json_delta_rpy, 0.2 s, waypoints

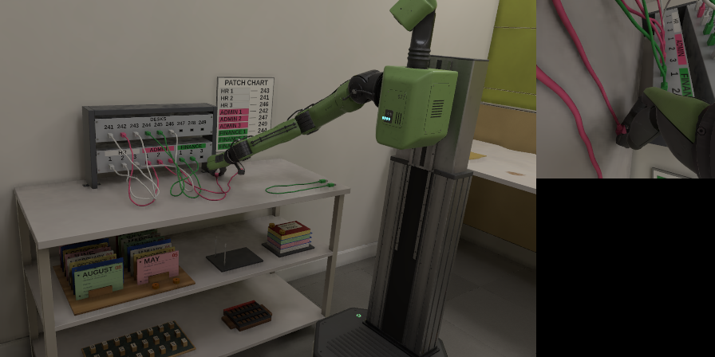R 306 -749 765, -38 -63 -68, 86 -52 0, 6, tips 15 29 125, 16 57 127, 7 43 74, -10 40 66. Base. Camera 1286 894 1352, -58 -76 -30, -80 59 7

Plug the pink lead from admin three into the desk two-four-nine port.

{"arm": {"position": {"x": 0.0, "y": 0.0, "z": -0.2}, "rotation": {"roll": -0.7, "pitch": -0.4, "yaw": 0.1}, "grip": 0.00, "thumb": {"thumb_x": 4.9, "thumb_y": 39.3, "thumb_z": -19.3}, "index": {"index_x": 7.4, "index_y": -37.8, "index_z": -20.4}, "middle": {"middle_x": 0.0, "middle_y": 0.0, "middle_z": -3.0}, "ring": {"ring_x": 0.0, "ring_y": 0.0, "ring_z": -3.0}}, "base": {"forward": -0.2, "left": 0.0, "turn_left": 0.0}}
